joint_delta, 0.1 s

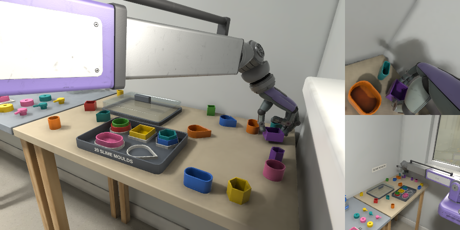R joints 17 85 272 -33 -66 65, 815 -323 38, 0 0 -100, 29 -96 0, 44, tips 15 16 122, 24 74 123, 6 75 123, -9 31 79, -18 32 70. Torso joints 602. Base. Camera 183 -323 293, 82 44 -37, 49 -87 3

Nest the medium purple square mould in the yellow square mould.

R484525480498463510484t500508499i500494499m500496499r501499496l501499497
